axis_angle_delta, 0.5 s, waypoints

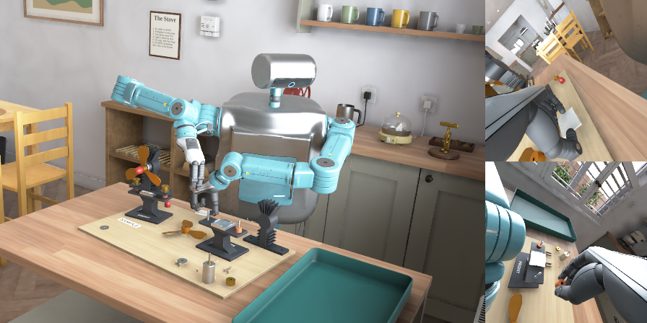R 499 -200 192, 0 0 -100, 90 43 0, 8, tips 15 35 125, 22 60 126, 4 55 125. L 345 -193 36, 0 0 -100, 39 92 0, 22, tips 17 -21 107, 17 -71 108, 6 -45 64. Base. Camera 1917 53 707, -95 -8 -29, -10 99 7

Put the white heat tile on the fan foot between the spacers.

right position: 0.0 0.0 -0.1; rotation: 0.03 0.01 -1.00 0.5; gripper: 0.0; thumb: 0.2 1.2 -0.4; index: -0.2 -1.2 -0.4; middle: 0.0 -0.1 0.0
left position: 6.9 8.9 9.2; rotation: 0.07 0.02 1.00 33.8; gripper: 0.7; thumb: 0.0 -0.4 -0.1; index: 0.1 0.5 -0.2; middle: 0.0 0.0 0.0
base: 0.0 0.0 0.0
